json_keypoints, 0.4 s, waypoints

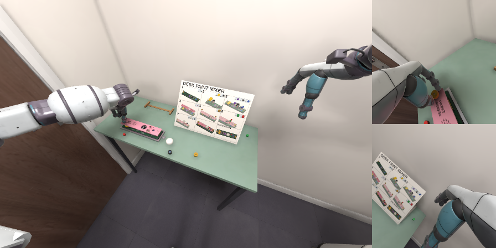R 616 -318 369, 0 0 -100, 100 0 0, 119, tips 21 -14 152, 30 130 154, 6 130 155. L 696 507 66, -2 -1 -100, -21 -98 1, 0, tips 5 -45 152, 40 -72 154, 9 -56 87. Base. Head 9 48. Camera 192 13 645, 67 11 -74, 16 -99 0
{"right": {"points": [616.1, -318.1, 488.9, 546.5, -318.4, 368.9, 685.5, -318.5, 368.8], "thumb": [21.3, -13.6, 151.9], "index": [30.0, 129.6, 153.6], "middle": [5.7, 130.3, 154.5]}, "left": {"points": [698.0, 508.3, 186.1, 693.7, 497.5, 66.2, 698.0, 517.1, 66.0], "thumb": [4.8, -45.5, 152.5], "index": [39.5, -71.6, 154.0], "middle": [8.7, -55.7, 87.0]}, "base": [0.0, 0.0, 0.000], "head": [0.158, 0.832]}

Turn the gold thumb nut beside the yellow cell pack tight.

{"right": {"points": [616.1, -318.3, 489.0, 546.5, -318.6, 369.0, 685.5, -318.6, 368.9]}, "left": {"points": [697.9, 508.1, 186.3, 692.3, 491.0, 66.6, 699.3, 523.1, 66.2], "thumb": [23.0, -35.9, 152.4], "index": [23.0, -81.6, 154.0], "middle": [8.6, -55.8, 86.3]}, "base": [0.1, 0.2, 0.000], "head": [0.156, 0.833]}
